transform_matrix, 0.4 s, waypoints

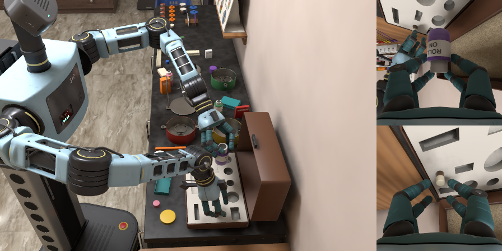R 627 -115 80, 34 0 -94, 1 100 0, 30, tips 19 -23 131, 19 23 131, -19 22 131, -19 -22 131. L 615 27 197, 55 -56 -62, 71 70 0, 38, tips 19 27 131, 19 -28 131, -19 -17 129, -19 18 129. Base. Camera 666 -759 1013, -15 72 -68, 98 21 0
right matrix: -0.940 0.009 0.341 0.627 0.010 1.000 0.002 -0.115 -0.341 0.005 -0.940 0.080; gripper: 0.030; thumb: 0.019 -0.023 0.131; index: 0.019 0.023 0.131; middle: -0.019 0.022 0.131; ring: -0.019 -0.022 0.131
left matrix: -0.433 0.712 0.552 0.615 0.441 0.702 -0.560 0.027 -0.786 0.001 -0.618 0.197; gripper: 0.038; thumb: 0.019 0.027 0.131; index: 0.019 -0.028 0.131; middle: -0.019 -0.017 0.129; ring: -0.019 0.018 0.129
base: 0.000 0.000 0.000

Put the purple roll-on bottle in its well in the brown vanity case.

right matrix: -0.876 0.092 0.473 0.554 0.081 0.996 -0.044 -0.145 -0.475 0.000 -0.880 0.138; thumb: 0.019 -0.024 0.131; middle: -0.019 0.023 0.131; ring: -0.019 -0.023 0.131
left matrix: -0.439 0.704 0.558 0.666 0.429 0.710 -0.558 -0.030 -0.789 -0.006 -0.614 0.121; gripper: 0.022; thumb: 0.019 0.013 0.127; index: 0.020 -0.006 0.124; middle: -0.019 -0.005 0.125; ring: -0.019 0.006 0.125
